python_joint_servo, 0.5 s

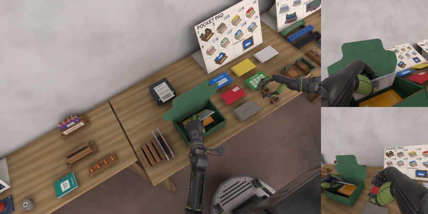R joints 2 78 -8 124 87 -23 39, 446 -223 202, 18 74 -65, 97 0 26, 25, tips 15 27 125, 21 67 125, 4 67 125, -12 68 122, -28 69 109. L joints 13 31 -33 112 2 -21 54, 521 62 106, 54 -58 -61, -72 5 -69, 2, tips 15 -38 124, 21 -55 126, 4 -55 125, -12 -54 121, -27 -52 109. Torso joints 420. Base. Camera 187 324 1070, 46 -12 -88, -49 -86 -15
right.servo_j([0.029, 1.353, -0.145, 2.164, 1.514, -0.402, 0.674])
right.gripper.move(0.025)
right.move_thumb(0.015, 0.027, 0.125)
right.move_index(0.021, 0.067, 0.125)
right.move_middle(0.004, 0.067, 0.125)
right.move_ring(-0.012, 0.068, 0.122)
right.move_little(-0.028, 0.069, 0.109)
left.servo_j([0.226, 0.533, -0.575, 1.963, 0.041, -0.364, 0.936])
left.gripper.move(0.002)
left.move_thumb(0.015, -0.038, 0.124)
left.move_index(0.021, -0.055, 0.126)
left.move_middle(0.004, -0.055, 0.125)
left.move_ring(-0.012, -0.054, 0.121)
left.move_little(-0.027, -0.052, 0.109)
torso.move(0.420)
base.move(0.000, 0.000, 0.000)

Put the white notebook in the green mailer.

right.move_thumb(0.015, 0.026, 0.125)
right.move_middle(0.004, 0.067, 0.126)
left.servo_j([0.254, 0.500, -0.592, 1.829, 0.039, -0.269, 0.923])
left.gripper.move(0.000)
left.move_thumb(0.013, -0.050, 0.119)
left.move_index(0.020, -0.047, 0.122)
left.move_middle(0.004, -0.052, 0.124)
left.move_ring(-0.012, -0.052, 0.121)
left.move_little(-0.026, -0.052, 0.109)
